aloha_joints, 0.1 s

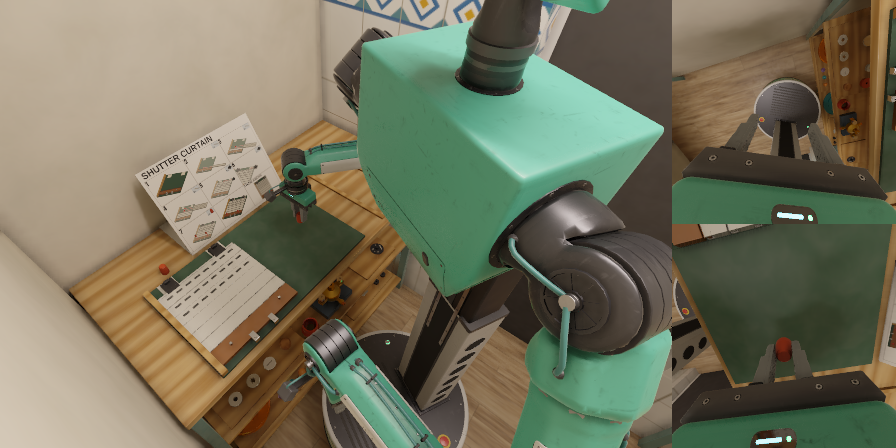R joints -42 13 28 122 27 -87 139, 173 -458 110, -1 0 -100, 43 -90 0, 23. L joints 18 29 -67 123 28 -102 73, 303 81 167, 0 0 -100, 0 -100 0, 74. Torso joints 945. Base. Camera 400 317 980, -27 -60 -75, -91 41 0
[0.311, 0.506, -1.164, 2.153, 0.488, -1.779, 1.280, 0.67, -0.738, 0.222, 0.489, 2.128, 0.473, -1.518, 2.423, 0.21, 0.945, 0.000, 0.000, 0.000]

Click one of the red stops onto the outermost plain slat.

[0.311, 0.506, -1.164, 2.153, 0.488, -1.779, 1.280, 0.67, -0.666, 0.189, 0.369, 2.154, 0.368, -1.564, 2.505, 0.00, 0.945, 0.000, 0.000, 0.000]
